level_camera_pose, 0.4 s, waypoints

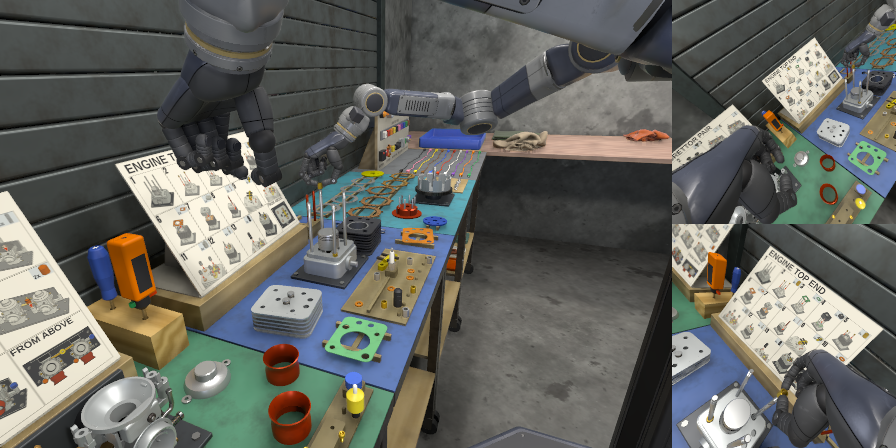R -50 259 888, -6 99 -14, -100 -5 8, 1, tips 18 35 106, 19 57 108, 7 45 63, -10 43 56, -22 42 51. L -89 102 364, 12 98 13, 72 0 -70, 8, tips 17 -31 106, 18 -63 107, 7 -44 74, -10 -40 66, -22 -39 59. Base. Camera 457, -1 37 93, 100 4 0
R488565472494599486400495508001t500500500i500500500m500500500r500500500l500500500 L478525341512598513572500430008t500500500i500500500m500500500r500500500l500500500 B500500500

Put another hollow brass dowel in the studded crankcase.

R488567472494599486400495508000t501508496i501492495l501499501 L478525341512598513572500430007i500501500m500500499l500500499
